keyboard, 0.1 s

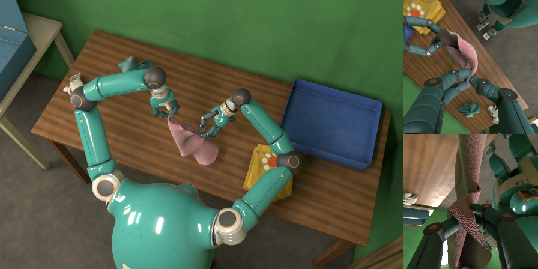R -50 1428 743, -66 71 -23, 32 -1 -95, 0, tips 0 -6 143, 12 6 145, -12 8 145. L -173 1294 752, 6 100 -1, -89 5 -46, 0, tips 0 5 142, 12 -9 145, -12 -8 145. Base. Camera 1775, -3 89 46, 100 3 0

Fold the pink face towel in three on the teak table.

R> d6 r7 s3 i1 e3 l3 L> a1 f1 w1 q2
